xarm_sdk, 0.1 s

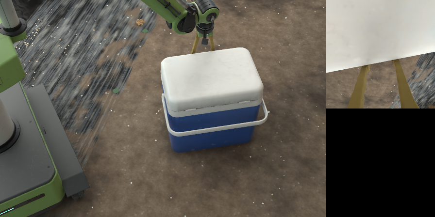R 71 879 302, -11 4 -99, -32 -95 0, 69. Camera 1207 178 1540, -59 26 -76, 45 89 -4
arm.set_servo_cartesian([70.7, 879.3, 301.5, -180.0, 6.8, -18.4])
arm.set_gripper_position(613)

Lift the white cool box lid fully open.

arm.set_servo_cartesian([70.2, 878.4, 303.9, -180.2, 7.3, -18.4])
arm.set_gripper_position(475)
